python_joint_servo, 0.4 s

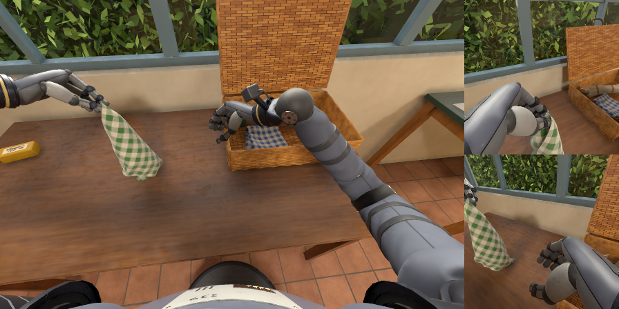R joints 46 24 -40 118 55 -72 55, 481 43 241, -17 62 -77, 93 36 9, 36, tips 15 22 124, 21 73 125, 4 72 125, -12 73 121, -28 75 109. L joints 87 93 -75 116 108 -42 29, 491 327 326, 16 -60 -79, -98 -1 -19, 0, tips 15 -40 126, 22 -53 126, 4 -53 127, -12 -47 122, -28 -49 109. Torso joints 690. Base. Head 0 52. Camera 125 0 595, 62 0 -79, 0 -100 0
right.servo_j([0.802, 0.412, -0.706, 2.053, 0.956, -1.265, 0.958])
right.gripper.move(0.036)
right.move_thumb(0.015, 0.022, 0.124)
right.move_index(0.021, 0.073, 0.125)
right.move_middle(0.004, 0.072, 0.125)
right.move_ring(-0.012, 0.073, 0.121)
right.move_little(-0.028, 0.075, 0.109)
left.servo_j([1.511, 1.626, -1.314, 2.024, 1.880, -0.737, 0.505])
left.gripper.move(0.000)
left.move_thumb(0.015, -0.040, 0.126)
left.move_index(0.022, -0.053, 0.126)
left.move_middle(0.004, -0.053, 0.127)
left.move_ring(-0.012, -0.047, 0.122)
left.move_little(-0.028, -0.049, 0.109)
torso.move(0.690)
base.move(0.000, 0.000, 0.000)
head.move(0.001, 0.907)

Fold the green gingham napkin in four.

right.move_little(-0.027, 0.075, 0.109)
left.servo_j([1.514, 1.620, -1.286, 2.115, 1.929, -0.722, 0.563])
left.move_thumb(0.017, -0.064, 0.116)
left.move_index(0.020, -0.038, 0.120)
left.move_middle(0.005, -0.045, 0.123)
